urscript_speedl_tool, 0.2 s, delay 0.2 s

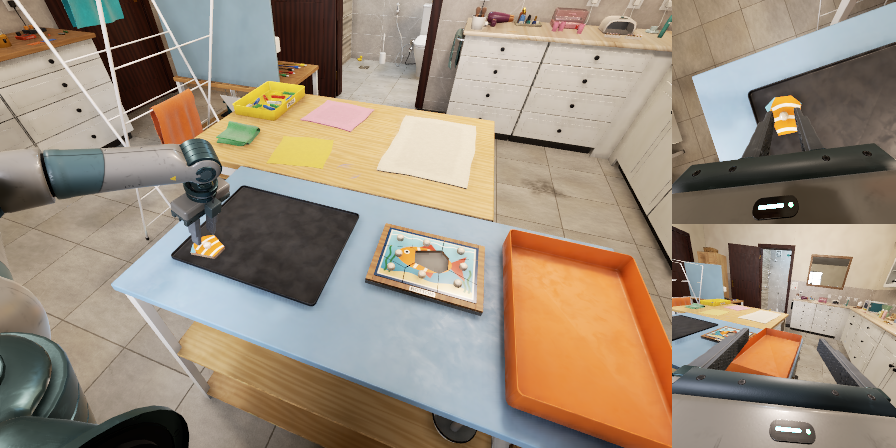R 530 365 -21, 8 7 99, 100 3 -8, 128. L -345 578 588, -28 95 16, 51 1 86, 38. Base. Head 26 43. Camera 637, 0 68 74, 100 0 0

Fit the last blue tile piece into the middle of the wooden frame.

speedl(in_tool([0.000, 0.000, 0.000, 0.00, 0.00, 0.00]), a=5) # right
rq_move(0) # right
speedl(in_tool([0.000, 0.000, 0.000, 0.00, 0.00, 0.00]), a=5) # left
rq_move(180) # left
set_base([0.000, 0.000, 0.00])
set_head([0.00, 0.00])
